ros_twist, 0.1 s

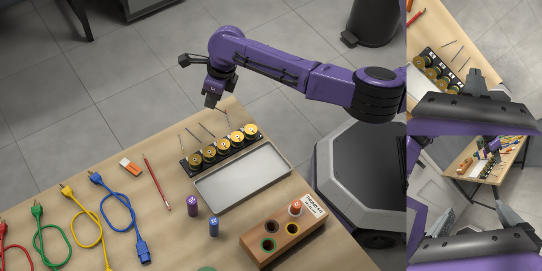R 415 -82 209, 6 87 -49, 95 -20 -23, 94. L 631 246 81, 19 2 -98, -20 -98 -6, 2. Camera 533 997 1061, 9 -55 -83, -99 -12 -3

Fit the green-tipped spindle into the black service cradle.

right_twist: {linear: {x: 0.000, y: 0.000, z: 0.000}, angular: {x: 0.00, y: 0.00, z: 0.00}}
right_gripper: {position: 0.094}
left_twist: {linear: {x: 0.002, y: 0.091, z: 0.049}, angular: {x: -0.16, y: -0.62, z: 0.17}}
left_gripper: {position: 0.000}
